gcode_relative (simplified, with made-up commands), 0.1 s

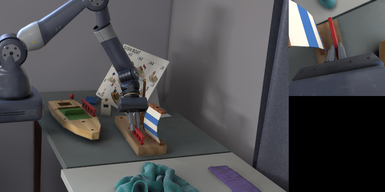R 488 -217 64, -9 -61 -79, -99 14 0, 11. Base. Camera -253 -1737 689, 43 86 -28, 90 -43 8

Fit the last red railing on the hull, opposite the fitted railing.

G91 G1 X-2.2 Y-0.2 Z9.5 A0.0 B0.0 C0.0 S0.0
